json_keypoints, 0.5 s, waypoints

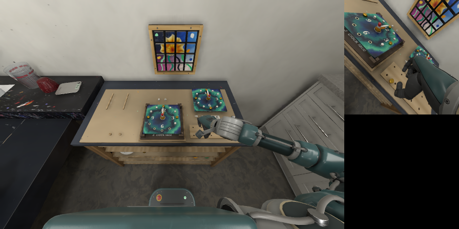R 419 -163 903, 0 0 -100, 96 27 0, 20, tips 17 23 107, 17 72 110, 6 43 75, -10 40 66, -22 39 59. Base. Head 0 54. Camera 125 -5 1454, 59 0 -81, 0 -100 0
{"arm": {"points": [419.0, -163.2, 1022.6, 399.6, -168.1, 902.7, 438.0, -157.5, 902.6], "thumb": [17.1, 22.8, 107.4], "index": [16.7, 71.8, 109.7], "middle": [6.3, 43.4, 75.1], "ring": [-9.9, 40.1, 66.2], "little": [-21.5, 39.2, 59.3]}, "base": [0.0, 0.0, 0.000], "head": [-0.001, 0.941]}

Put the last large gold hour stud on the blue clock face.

{"arm": {"points": [419.1, -163.1, 1022.6, 363.0, -178.2, 902.6, 474.8, -147.4, 902.5], "thumb": [14.7, -11.4, 123.5], "index": [23.5, 105.6, 124.4], "middle": [6.1, 102.4, 124.6], "ring": [-9.9, 40.2, 65.5], "little": [-20.9, 39.1, 58.9]}, "base": [0.1, 0.1, 0.000]}
